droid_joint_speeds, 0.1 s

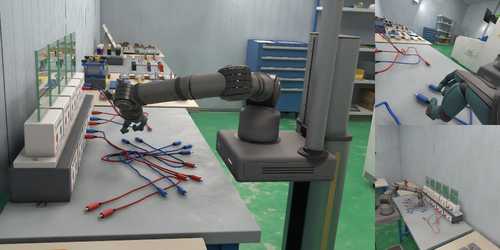R joints -62 76 -77 95 27 72 140, 471 -64 46, 32 -44 -84, -80 -59 0, 12, tips 15 22 90, 14 57 92, 6 36 62. Torso joints 537. Base. Camera 502 1276 439, -16 -95 -26, -99 15 5

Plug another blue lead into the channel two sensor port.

[0.00, 0.00, 0.00, 0.00, 0.00, 0.00, 0.00, 0.85, 0.000, 0.000, 0.000, 0.000, 0.000, 0.000, 0.000, 0.000, 0.000, 0.000, 0.000, 0.000, 0.00]
